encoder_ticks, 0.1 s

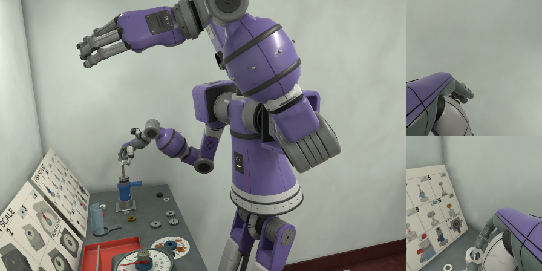R joints 2 25 31 131 6 -93 70, 351 -463 208, 45 8 -89, 20 -98 1, 13, tips 18 26 106, 18 64 108, 6 44 67, -10 41 59. L joints 98 56 -30 91 -95 78 -101, 507 246 677, 32 -86 -40, -93 -36 3, 96, tips 15 12 123, 21 -106 124, 4 -106 125, -13 -107 122. Torso joints 529. Base. Camera 638 832 648, -46 -85 -24, -88 48 -1
2069,2330,2398,3533,2119,986,2846,13,18,26,106,18,64,108,6,44,67,-10,41,59,3162,2686,1702,3086,971,2931,902,96,15,12,123,21,-106,124,4,-106,125,-13,-107,122,529,0,0,2048

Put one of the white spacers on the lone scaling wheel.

2064,2324,2396,3529,2114,997,2847,10,17,28,105,19,61,107,6,44,67,-10,41,59,3162,2686,1702,3086,971,2931,902,96,15,12,123,21,-106,124,4,-106,125,-13,-107,122,529,0,0,2048
